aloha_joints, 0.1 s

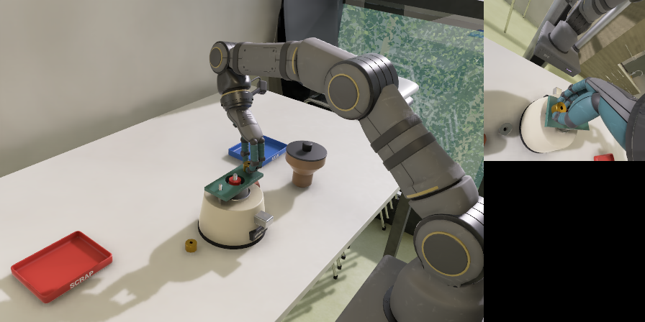R joints 9 45 -2 59 13 111 -162, 470 -54 875, 1 1 -100, -88 48 0, 16, tips 13 25 104, 20 54 104, 5 54 105. Torso joints 421. Base. Camera 27 594 1334, 50 -71 -50, -79 -61 6
[0.165, 0.779, -0.039, 1.034, 0.233, 1.943, -2.828, 0.20, 0.013, 0.025, 0.104, 0.020, 0.054, 0.104, 0.005, 0.054, 0.105, 0.421, 0.000, 0.000, 0.000]

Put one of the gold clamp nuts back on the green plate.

[0.209, 0.721, -0.061, 1.132, 0.375, 1.844, -2.625, 0.01, 0.012, 0.036, 0.101, 0.019, 0.051, 0.103, 0.005, 0.046, 0.102, 0.421, 0.000, 0.000, 0.000]
